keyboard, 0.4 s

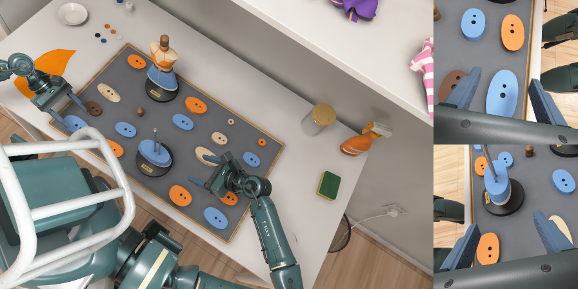R 117 916 279, -66 64 40, 53 1 85, 73. L -283 992 457, 60 70 -39, -54 -1 -84, 65. Base. Camera 1074, 17 92 36, 98 -18 0

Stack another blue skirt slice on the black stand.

R> d5 r2 s2 L> a6 f3 w1
